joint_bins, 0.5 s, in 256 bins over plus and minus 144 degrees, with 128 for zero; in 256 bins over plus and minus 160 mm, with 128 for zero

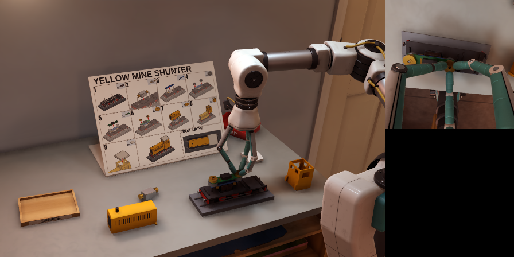R joints 113 29 -99 100 -76 88 10, 484 -19 97, -1 0 -100, -50 -87 0, 12, tips 0 -12 197, 10 8 198, -11 6 198. Torso joints 264. Camera -419 768 878, 72 -50 -48, -54 -84 5

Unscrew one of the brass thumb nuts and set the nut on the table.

125 128 131 128 126 131 76 0 128 128 128 128 128 128 128 128 128 128
